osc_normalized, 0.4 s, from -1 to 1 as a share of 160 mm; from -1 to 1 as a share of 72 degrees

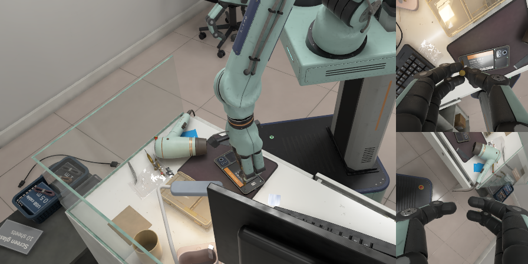R 378 79 225, 31 29 -91, 94 3 33, 20, tips 0 -22 158, 15 20 160, -15 20 160. L 390 511 101, -5 0 -100, 31 -95 -2, 0, tips 0 12 177, 15 -7 173, -15 -4 174. Camera 476 1134 886, 3 -71 -71, -99 7 -11

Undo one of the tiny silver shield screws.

[0.000, 0.000, 0.000, 0.000, 0.000, 0.000, 0.73, 0.000, 0.000, 0.000, 0.000, 0.000, 0.000, 0.000, 0.000, 0.000, 0.022, -0.022, 0.000, -0.003, -0.003, 0.681, 1.00, 0.000, 0.000, 0.000, 0.000, 0.000, 0.000, 0.000, 0.000, 0.000]
